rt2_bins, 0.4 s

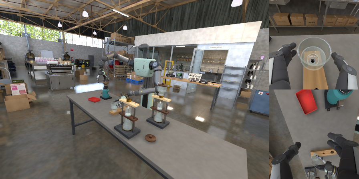R 654 -240 331, -1 1 -100, -99 10 1, 76, tips 0 -47 145, 23 46 146, 0 46 147, -23 101 131. L 685 104 115, 85 -18 -49, -21 -98 1, 102, tips 0 61 146, 23 -58 147, 0 -59 147, -23 -101 131. Base. Camera 1483 1075 640, -73 -63 -25, -67 74 7

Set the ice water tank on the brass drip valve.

0 128 128 128 128 128 128 100 128 128 128 128 128 128 128 128 128 128 128 128 135 127 124 128 128 128 86 128 122 128 128 135 127 128 136 127 128 127 127 128 128 128
